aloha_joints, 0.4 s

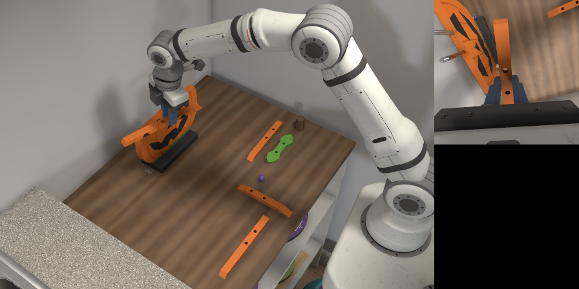R joints -3 34 83 -2 59 -62, 673 26 243, 6 -3 -100, -91 41 -6, 19. Torso joints 506. Base. Camera 106 820 1168, 32 -60 -73, -88 -48 0
[-0.053, 0.599, 1.457, -0.034, 1.031, -1.075, 0.17, 0.506, 0.000, 0.000, 0.000]

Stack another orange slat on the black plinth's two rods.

[0.071, 0.668, 1.243, -0.010, 1.134, -1.497, 0.08, 0.506, 0.000, 0.000, 0.000]
